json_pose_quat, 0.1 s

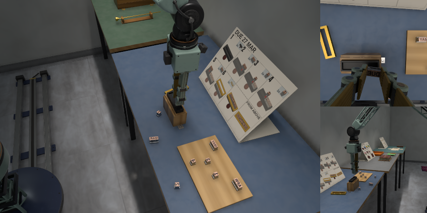R 876 -129 155, -1 -1 -100, -14 -99 1, 32. Camera 586 -728 818, 23 64 -74, 94 -33 0
{"arm": {"position": [0.876, -0.129, 0.155], "rotation": [0.004, 0.998, -0.068, -0.004], "gripper": 0.032}}

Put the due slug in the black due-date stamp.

{"arm": {"position": [0.880, -0.122, 0.147], "rotation": [0.002, 1.000, -0.007, 0.001], "gripper": 0.000}}
